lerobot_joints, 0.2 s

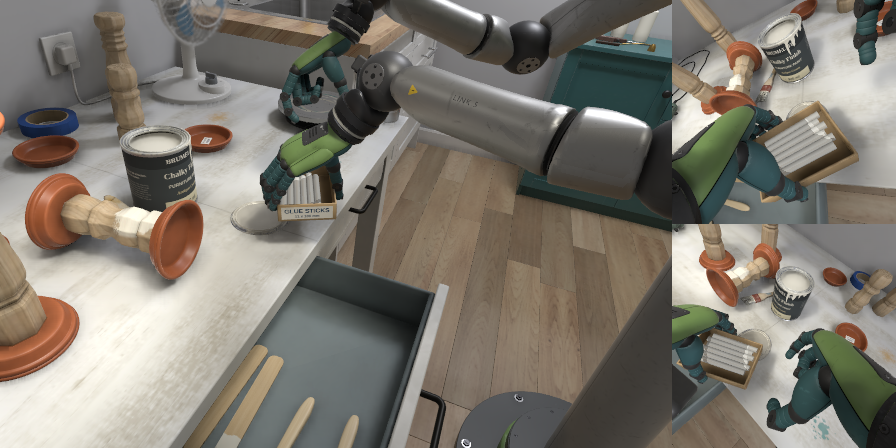R joints 45 20 -23 72 41 -77 22, 677 -188 288, -17 34 -92, 99 2 -17, 41, tips 15 9 116, 15 87 120, 6 44 74, -10 40 66, -22 39 59. L joints 55 -2 -57 52 20 -62 56, 689 -59 213, -4 -15 -99, -100 -7 5, 86, tips 15 4 125, 21 -97 126, 4 -96 126, -13 -96 122, -28 -98 106. Camera 673 542 586, -5 -81 -58, -100 1 8
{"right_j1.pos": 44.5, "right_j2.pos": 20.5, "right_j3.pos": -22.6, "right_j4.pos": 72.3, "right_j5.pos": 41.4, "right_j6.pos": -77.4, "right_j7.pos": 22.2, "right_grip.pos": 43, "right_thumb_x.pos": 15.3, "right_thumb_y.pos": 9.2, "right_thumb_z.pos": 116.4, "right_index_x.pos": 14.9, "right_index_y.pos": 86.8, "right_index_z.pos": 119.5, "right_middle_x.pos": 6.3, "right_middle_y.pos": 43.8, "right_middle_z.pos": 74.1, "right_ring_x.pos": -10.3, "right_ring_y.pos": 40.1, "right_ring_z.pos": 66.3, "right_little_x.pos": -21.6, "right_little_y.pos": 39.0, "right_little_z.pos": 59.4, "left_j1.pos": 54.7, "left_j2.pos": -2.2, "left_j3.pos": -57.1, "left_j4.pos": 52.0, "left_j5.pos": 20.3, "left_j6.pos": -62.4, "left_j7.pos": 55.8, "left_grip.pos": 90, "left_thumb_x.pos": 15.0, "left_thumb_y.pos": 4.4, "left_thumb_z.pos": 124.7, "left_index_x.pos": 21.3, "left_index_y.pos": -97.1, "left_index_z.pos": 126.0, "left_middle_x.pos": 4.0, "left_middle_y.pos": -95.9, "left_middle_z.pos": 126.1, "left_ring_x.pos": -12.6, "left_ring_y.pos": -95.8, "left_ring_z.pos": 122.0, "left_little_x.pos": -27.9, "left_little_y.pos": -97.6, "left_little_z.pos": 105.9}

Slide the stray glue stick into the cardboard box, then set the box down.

{"right_j1.pos": 44.7, "right_j2.pos": 20.4, "right_j3.pos": -22.6, "right_j4.pos": 72.1, "right_j5.pos": 41.5, "right_j6.pos": -77.5, "right_j7.pos": 22.2, "right_grip.pos": 50, "right_thumb_x.pos": 16.3, "right_thumb_y.pos": 4.2, "right_thumb_z.pos": 124.4, "right_index_x.pos": 15.0, "right_index_y.pos": 90.3, "right_index_z.pos": 125.6, "right_middle_x.pos": 6.3, "right_middle_y.pos": 44.0, "right_middle_z.pos": 74.0, "right_ring_x.pos": -10.4, "right_ring_y.pos": 40.2, "right_ring_z.pos": 66.1, "right_little_x.pos": -21.3, "right_little_y.pos": 38.9, "right_little_z.pos": 59.5, "left_j1.pos": 54.7, "left_j2.pos": -2.2, "left_j3.pos": -57.1, "left_j4.pos": 52.0, "left_j5.pos": 20.3, "left_j6.pos": -62.5, "left_j7.pos": 55.8, "left_grip.pos": 74, "left_thumb_x.pos": 13.9, "left_thumb_y.pos": -12.5, "left_thumb_z.pos": 126.8, "left_index_x.pos": 21.0, "left_index_y.pos": -89.3, "left_index_z.pos": 127.3, "left_middle_x.pos": 4.1, "left_middle_y.pos": -90.3, "left_middle_z.pos": 126.4, "left_ring_x.pos": -12.2, "left_ring_y.pos": -93.1, "left_ring_z.pos": 122.0, "left_little_x.pos": -27.9, "left_little_y.pos": -98.2, "left_little_z.pos": 106.0}
